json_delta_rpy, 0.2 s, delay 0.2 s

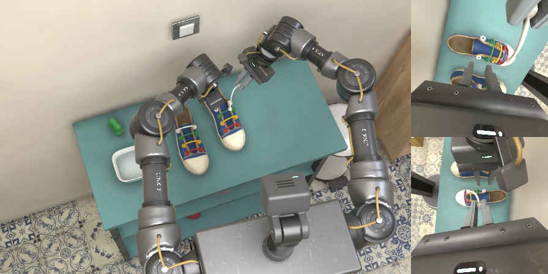R 632 -92 1033, -13 50 -85, 92 39 9, 10. L 628 -8 956, 5 -20 -98, -97 -25 0, 26. Base. Camera -175 261 2674, 37 -11 -92, -23 -97 3

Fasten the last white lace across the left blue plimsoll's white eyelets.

{"right": {"position": {"x": 3.2, "y": 4.8, "z": -1.9}, "rotation": {"roll": 1.2, "pitch": 1.3, "yaw": -1.6}, "grip": 0.00}}
